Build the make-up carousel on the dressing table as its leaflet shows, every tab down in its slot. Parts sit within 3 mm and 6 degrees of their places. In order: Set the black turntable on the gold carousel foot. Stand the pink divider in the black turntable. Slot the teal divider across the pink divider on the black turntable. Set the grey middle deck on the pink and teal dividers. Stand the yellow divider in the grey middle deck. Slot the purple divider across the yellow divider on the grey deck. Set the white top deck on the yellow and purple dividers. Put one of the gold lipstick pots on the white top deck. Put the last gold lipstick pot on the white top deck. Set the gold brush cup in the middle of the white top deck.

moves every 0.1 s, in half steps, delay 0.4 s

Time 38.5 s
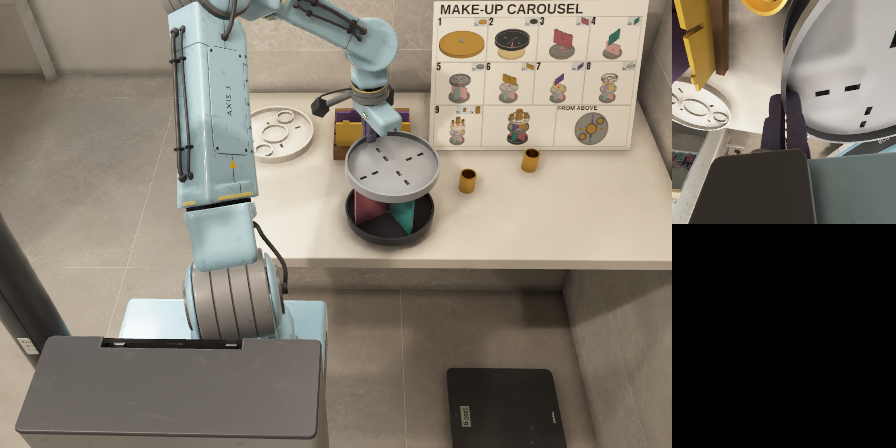C548 R510715495501600500549499413002e455615458

hold
hold
R499512498
R499510498
R500496500500500500500
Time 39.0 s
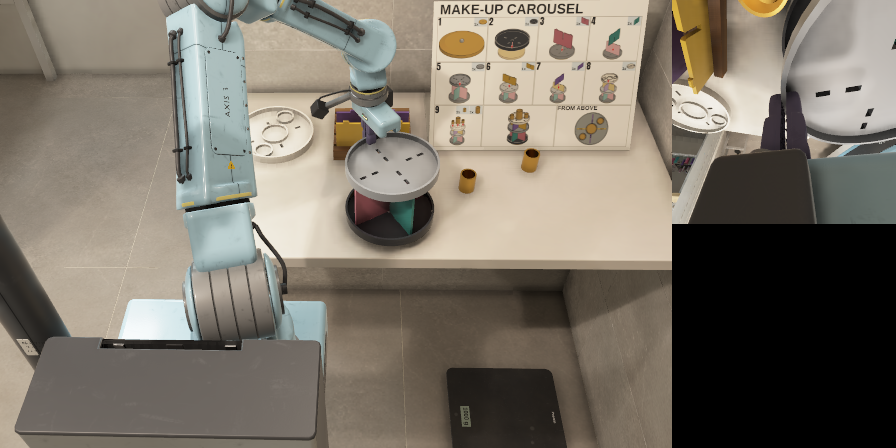C548 R510715495502600499549498413003e454616459

R502482499
R506470487
R510468472
R513476458
R515484450
R517490446
R519492445e510480482
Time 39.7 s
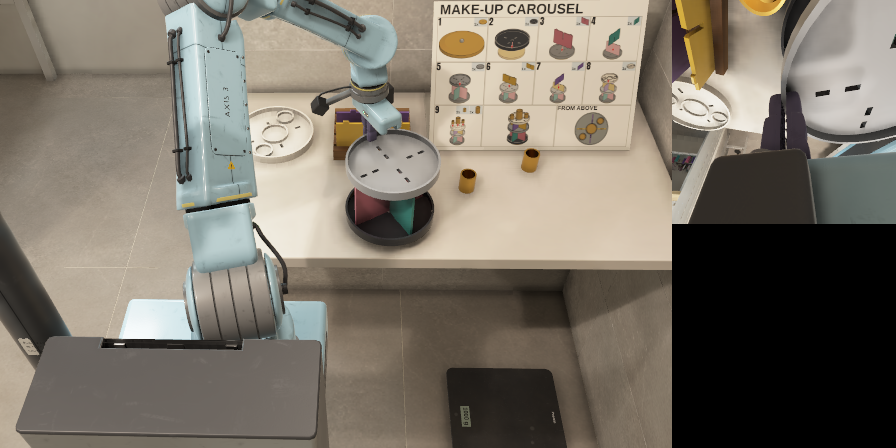C548 R511712494502600499549498413002e454614457

R518496443
R515498447
R514498452
R512498463
R506500480
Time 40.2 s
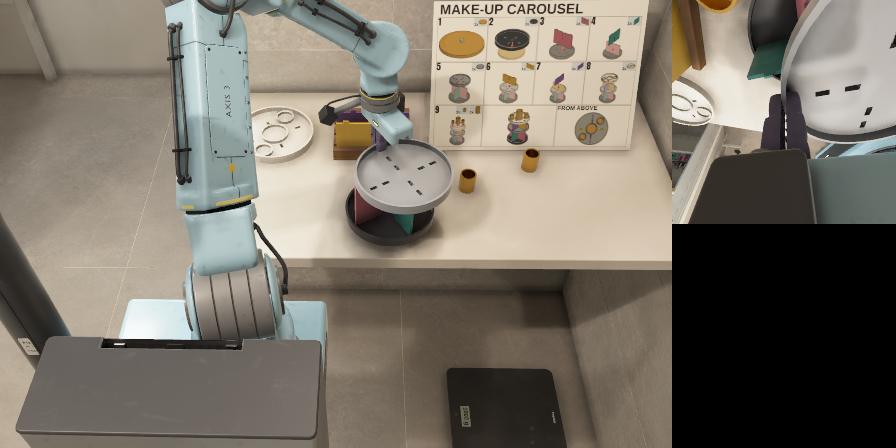C548 R515708481502600499549499413002e457607450

hold
hold
hold
R494500523
R486500548
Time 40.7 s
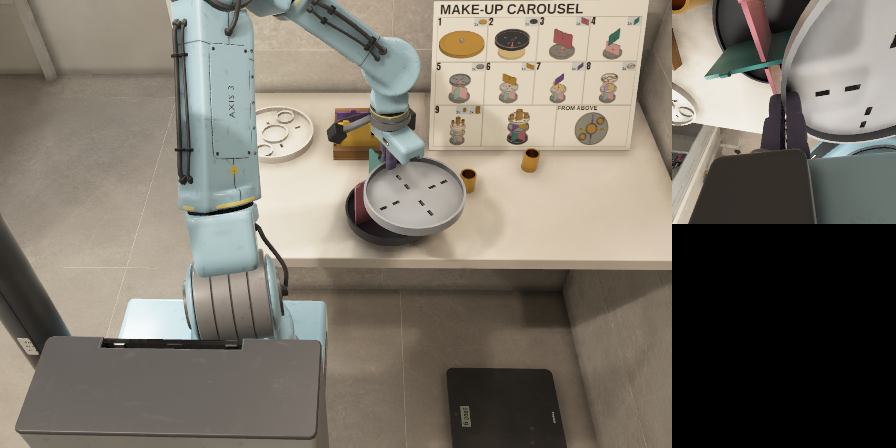C548 R518708470502600499549498413002e460603446

R478504572
R473506583500500500500
R473510583e478538536
R479514569e483536533
R486516545e490528525
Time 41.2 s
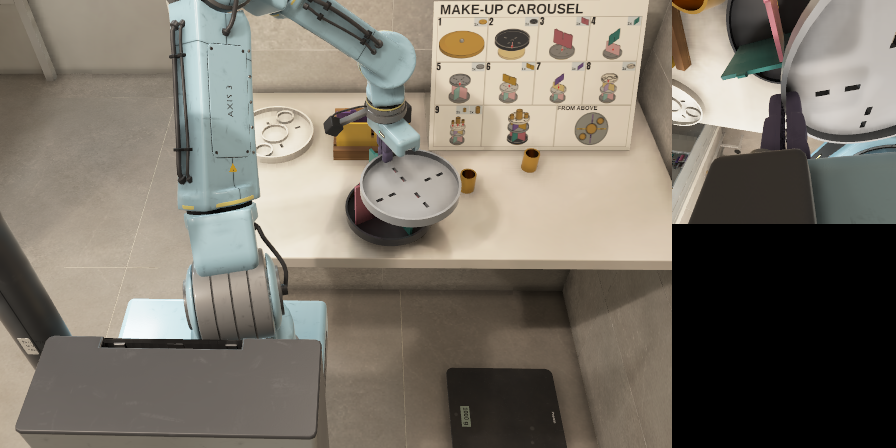C548 R515708479502600499549498413002e458606450

R492518524e498520518
R496518508500500500500e500512512
R500514500e501508509
R502510499e502506506
R502510499e502508506
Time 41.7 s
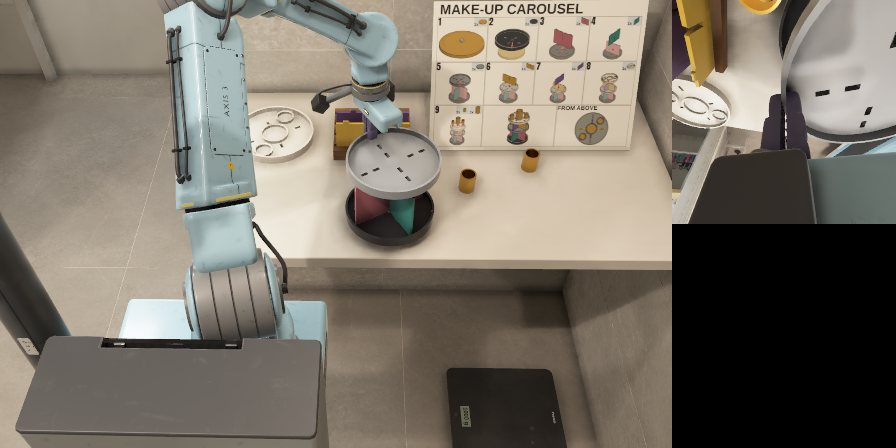C548 R510712494501600499549499413002e454614456

R500510500e500508507
R499512498e502506506
Re502506503
hold
hold
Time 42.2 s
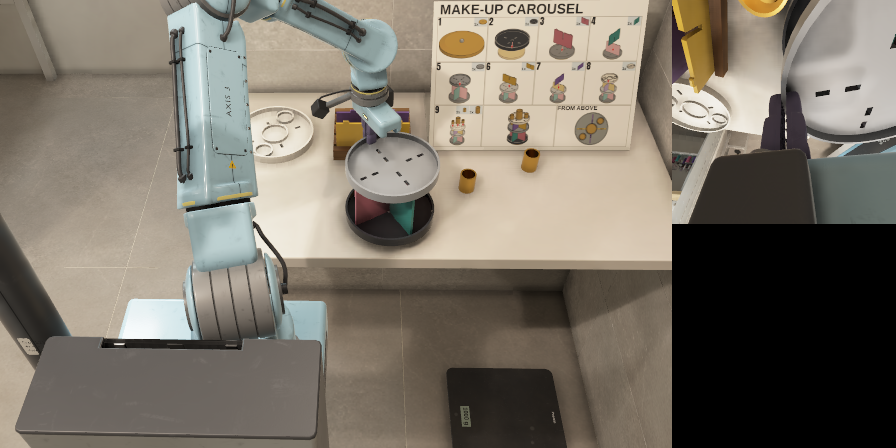C548 R510715495501600499549499413002e455616459

R500510500501500502500
hold
R499504498
R499498498
R499492498
